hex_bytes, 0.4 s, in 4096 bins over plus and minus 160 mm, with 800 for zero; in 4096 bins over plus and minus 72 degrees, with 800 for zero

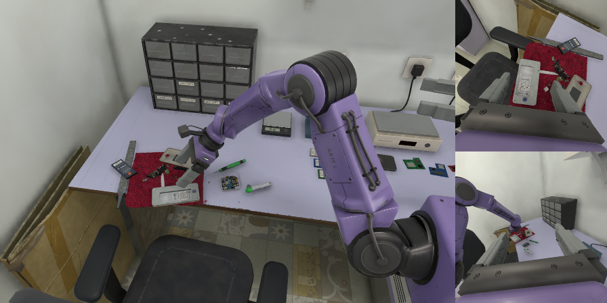R 429 370 591, -88 7 46, 46 -1 89, 94. L -131 652 641, -64 77 -10, -16 0 99, 84. Camera 756, 0 67 74, 100 0 0

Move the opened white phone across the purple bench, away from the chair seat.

80080080080080080000076F7DCA368008008001A0
